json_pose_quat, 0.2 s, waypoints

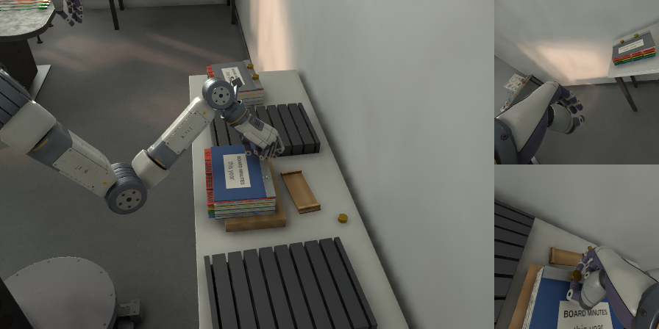R 558 -456 98, 2 -3 -100, 48 -88 3, 9, tips 18 30 106, 18 63 108, 7 44 63, -10 42 56, -21 41 51. L 500 291 282, 17 0 -99, -99 0 -17, 10, tips 15 -35 124, 21 -59 126, 4 -60 125, -12 -60 121, -28 -62 109. Base. Camera -104 -1003 818, 56 51 -65, 68 -74 0
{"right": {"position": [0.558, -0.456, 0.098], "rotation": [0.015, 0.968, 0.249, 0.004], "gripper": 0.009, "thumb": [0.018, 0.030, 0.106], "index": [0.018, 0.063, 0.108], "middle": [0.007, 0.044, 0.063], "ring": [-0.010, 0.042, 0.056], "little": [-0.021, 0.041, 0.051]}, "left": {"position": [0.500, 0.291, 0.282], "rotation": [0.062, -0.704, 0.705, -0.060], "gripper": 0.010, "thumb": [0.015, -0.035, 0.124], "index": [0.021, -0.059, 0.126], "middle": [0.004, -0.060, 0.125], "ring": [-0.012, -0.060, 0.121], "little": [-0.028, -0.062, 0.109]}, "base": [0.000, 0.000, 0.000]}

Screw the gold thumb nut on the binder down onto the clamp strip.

{"right": {"position": [0.555, -0.455, 0.096], "rotation": [0.016, 0.973, -0.231, -0.002], "gripper": 0.000, "thumb": [0.018, 0.040, 0.102], "index": [0.020, 0.051, 0.102], "little": [-0.021, 0.042, 0.050]}, "left": {"position": [0.499, 0.290, 0.283], "rotation": [0.065, -0.704, 0.704, -0.062], "thumb": [0.015, -0.034, 0.124], "little": [-0.028, -0.063, 0.109]}}
